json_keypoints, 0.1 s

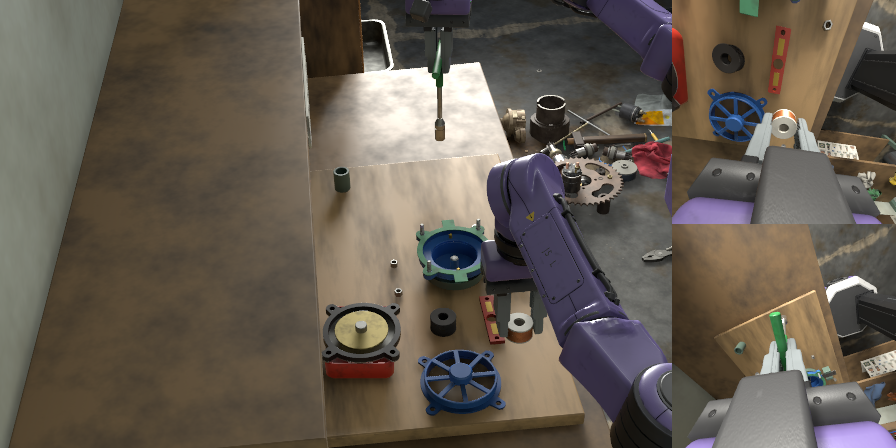R 452 -339 215, 0 0 -100, -99 17 0, 11. L 381 111 84, -1 1 -100, -100 -7 1, 34. Base. Camera 538 1027 982, 6 -78 -62, -100 -1 -7
{"right": {"points": [452.5, -339.0, 335.2, 467.7, -341.5, 215.2, 437.0, -336.2, 215.3]}, "left": {"points": [381.4, 110.5, 204.3, 353.9, 109.4, 84.4, 407.5, 113.0, 84.1]}, "base": [0.0, 0.0, 0.000]}

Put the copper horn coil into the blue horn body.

{"right": {"points": [452.2, -339.3, 335.7, 461.9, -340.8, 215.7, 442.2, -337.4, 215.7]}, "left": {"points": [402.3, 53.8, 227.8, 380.4, 52.3, 107.8, 424.0, 55.2, 107.8]}, "base": [-0.2, 0.0, 0.000]}
